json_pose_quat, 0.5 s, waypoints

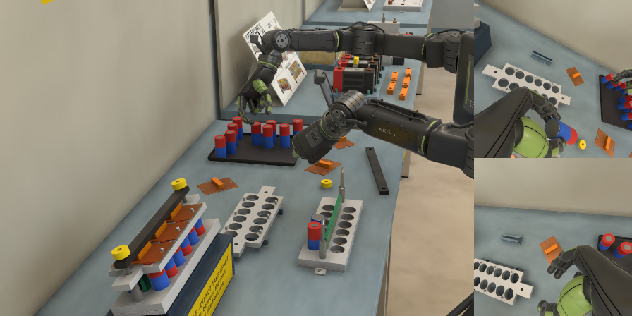R 588 -298 192, -6 75 -65, 79 -37 -50, 44, tips 15 17 124, 24 76 125, 6 76 125, -10 41 66, -21 39 59. L 516 -9 215, -36 -77 -53, -88 9 46, 24, tips 15 -26 124, 23 -65 125, 6 -66 125, -10 -43 56, -22 -42 51. Base. Camera 922 1377 822, -15 -90 -40, -98 18 -4
{"right": {"position": [0.588, -0.298, 0.192], "rotation": [0.385, -0.812, -0.410, -0.157], "gripper": 0.044, "thumb": [0.015, 0.017, 0.124], "index": [0.024, 0.076, 0.125], "middle": [0.006, 0.076, 0.125], "ring": [-0.010, 0.041, 0.066], "little": [-0.021, 0.039, 0.059]}, "left": {"position": [0.516, -0.009, 0.215], "rotation": [0.467, 0.661, -0.571, 0.135], "gripper": 0.024, "thumb": [0.015, -0.026, 0.124], "index": [0.023, -0.065, 0.125], "middle": [0.006, -0.066, 0.125], "ring": [-0.010, -0.043, 0.056], "little": [-0.022, -0.042, 0.051]}, "base": [0.000, 0.000, 0.000]}

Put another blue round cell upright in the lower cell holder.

{"right": {"position": [0.650, -0.412, 0.148], "rotation": [0.121, -0.833, -0.538, -0.050]}, "left": {"position": [0.508, 0.009, 0.193], "rotation": [0.238, 0.597, -0.763, 0.068], "gripper": 0.009, "thumb": [0.017, -0.052, 0.116], "index": [0.021, -0.051, 0.121], "middle": [0.006, -0.052, 0.120], "little": [-0.021, -0.041, 0.052]}}
